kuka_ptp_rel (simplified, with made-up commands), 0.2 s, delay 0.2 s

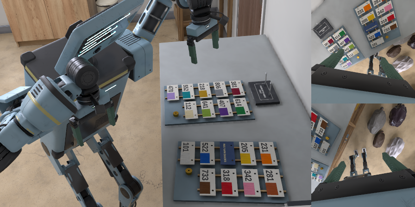R joints 141 37 -70 106 -60 115 -101, 398 -167 362, 0 0 -100, 0 -100 0, 110. L joints 19 141 34 98 138 -95 31, 414 321 418, 7 6 -100, 1 -100 -6, 110. Torso joints 395. Base. Camera 1186 -592 1088, -61 52 -59, 69 71 -9

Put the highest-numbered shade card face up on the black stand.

R: PTP_REL {A1 -0.03, A2 0.03, A3 0.00, A4 0.05, A5 0.00, A6 -0.02, A7 0.01}
L: PTP_REL {A1 6.01, A2 -1.87, A3 -7.04, A4 0.87, A5 -2.92, A6 0.00, A7 -5.22}
